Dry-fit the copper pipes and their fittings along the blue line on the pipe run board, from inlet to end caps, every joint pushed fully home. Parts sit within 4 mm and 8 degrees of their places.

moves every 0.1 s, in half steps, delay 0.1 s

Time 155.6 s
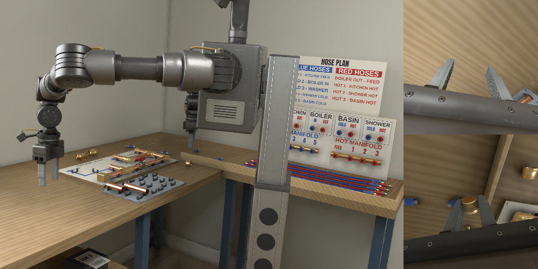C512 R490622754500600500492500400027e537523771 L383615573500600500520500598060e416518529

R410498471502458501500
R410500467500458500500
R409500466500456500500
R407500467500458500500
R407498467500458503500
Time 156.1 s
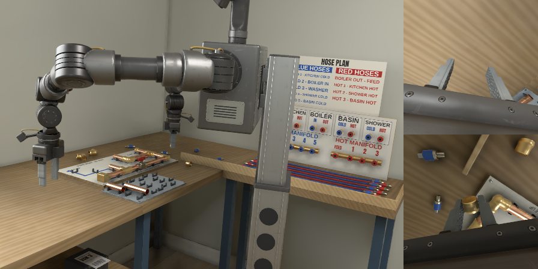C512 R467622746500600500528500404027e513524768 L383615573500600500520500598060e416518529

R409498469499458502500e409498469
R409500469500458500500e408494463
R407500467500458500500
R407500467502458501500
R407498467500458503500
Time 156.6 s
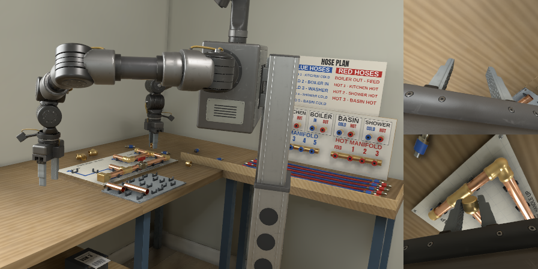C512 R444622739500600500560500420027e491524759 L383615573500600500520500598060e416518529

R409498469500458500500
R409498469500458500500
R407498467502458501500
R409500469500458503500
R409502469500458500500
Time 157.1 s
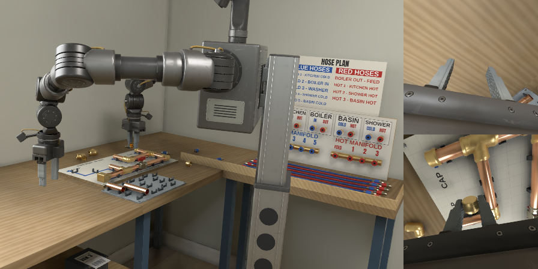C512 R421622731500600500585500447027e471524744 L383615573500600500520500598060e416518529

R418510473500458500500e430500420
R428516473502458501500e438508423
R450518484500466503500e460512446
R467516488500468503500
R487510498500442500500
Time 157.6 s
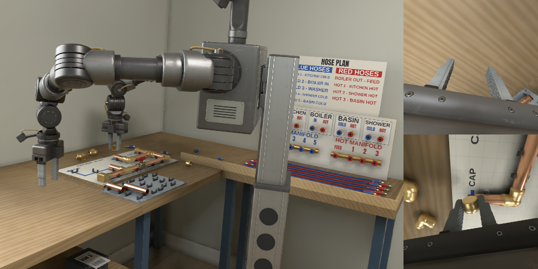C512 R404625725500600500597500478027e458526728 L383615573500600500520500598060e416518529

R497504498500408500500
R502498501500388500500
R501498498500384500500e498494499
R500498500500382500500e500504500
R500500500500390500500
